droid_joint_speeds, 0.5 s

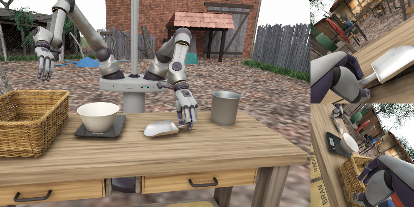R joints 24 20 118 -82 -20 14, 561 -391 917, 35 -12 -93, 77 60 21, 32, tips 17 27 137, 25 76 138, 5 76 138, -14 77 133. L joints 2 61 79 -107 26 105, 759 237 774, 12 4 -99, -95 -29 -12, 27, tips 18 -27 138, 24 -64 114, 6 -77 138, -11 -33 109. Camera 1569 58 1139, -95 6 -32, 5 100 4

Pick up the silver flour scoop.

[0.00, 0.00, 0.00, 0.00, 0.00, 0.00, 0.69, 0.000, 0.000, 0.000, 0.000, 0.000, 0.000, 0.000, 0.000, 0.000, 0.000, 0.000, 0.000, 0.00, 0.00, 0.00, 0.00, 0.00, 0.00, 1.00, 0.003, -0.056, -0.015, 0.000, 0.000, 0.000, 0.000, 0.016, 0.000, 0.000, 0.000, 0.000]
